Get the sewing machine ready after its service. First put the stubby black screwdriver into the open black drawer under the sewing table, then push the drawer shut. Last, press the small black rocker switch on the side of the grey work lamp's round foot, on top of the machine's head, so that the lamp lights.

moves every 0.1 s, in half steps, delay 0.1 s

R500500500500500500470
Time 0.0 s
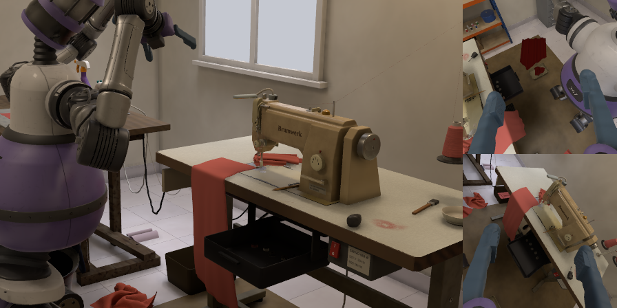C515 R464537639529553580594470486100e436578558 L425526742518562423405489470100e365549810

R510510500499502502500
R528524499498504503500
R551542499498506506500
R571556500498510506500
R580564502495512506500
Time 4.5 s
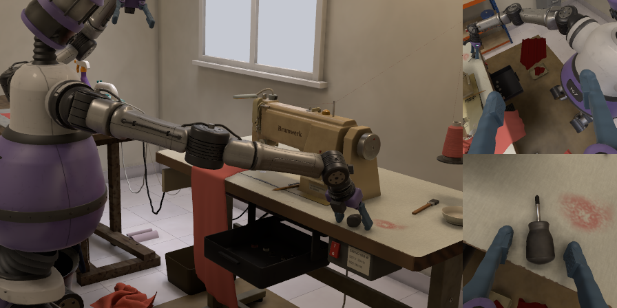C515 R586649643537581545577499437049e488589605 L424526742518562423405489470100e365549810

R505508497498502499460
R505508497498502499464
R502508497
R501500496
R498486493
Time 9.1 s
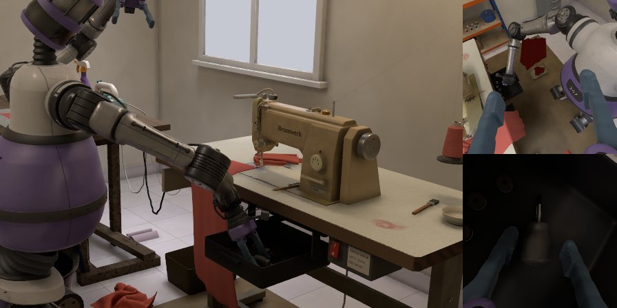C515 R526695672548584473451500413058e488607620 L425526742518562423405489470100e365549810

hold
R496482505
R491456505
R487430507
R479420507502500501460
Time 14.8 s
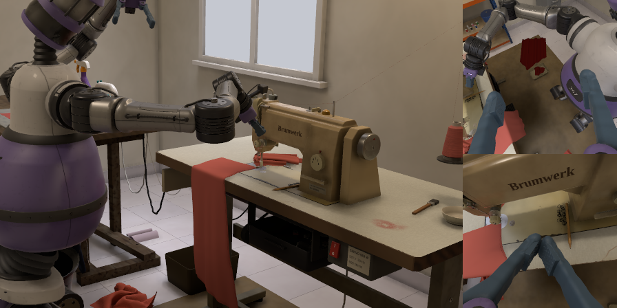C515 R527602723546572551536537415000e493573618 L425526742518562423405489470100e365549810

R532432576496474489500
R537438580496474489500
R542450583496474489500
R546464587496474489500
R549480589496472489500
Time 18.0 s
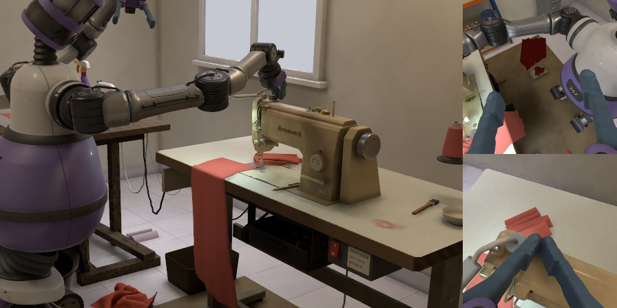C515 R544586773532571563574522437000e488566670 L425526741517562423405489470100e365549810

R511480476
R513466457498500499500
R503454447498500499540
R481450440498502496540
R460454434497502495540e518476415
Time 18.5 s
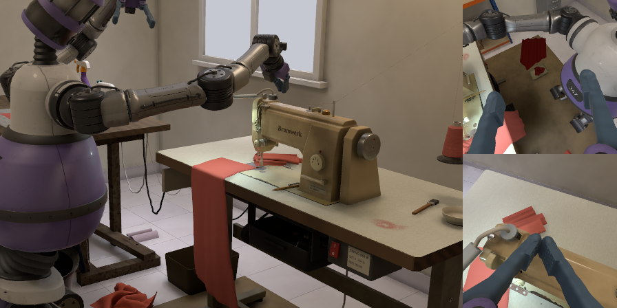C515 R542575759535571562575519436004e492563658 L425526742517562423405489470100e365549810

R446462433495502496540e512478416
R444470436497500498540e509486426
R454480452497500498540e503488441
R467486467498500499540e501490463
R482494484497500500532
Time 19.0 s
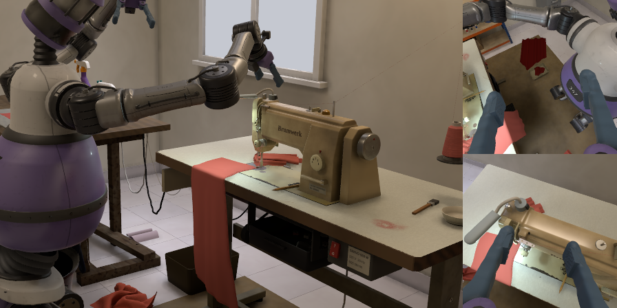C515 R531569746537571560575516435093e494558640 L425526742517562423405489470100e365549810

hold
R500502500
hold
hold
hold
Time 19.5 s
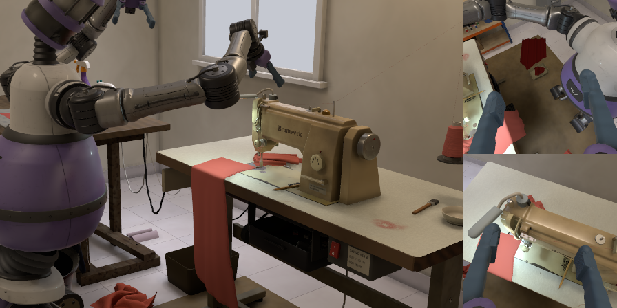C515 R530569746537571560575515435100e494558640 L425526742517562423405489470100e365549810

R500500500
hold
hold
hold
hold
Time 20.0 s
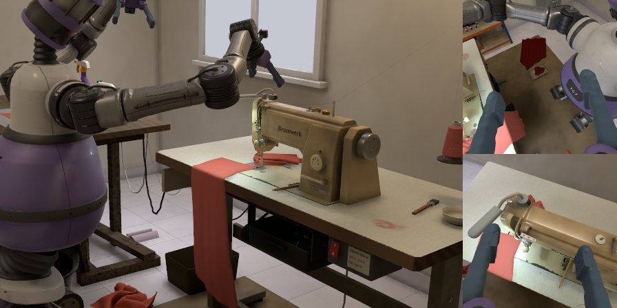C515 R530569746537571559575515435100e494558640 L425526742518562423405489470100e365549810

done
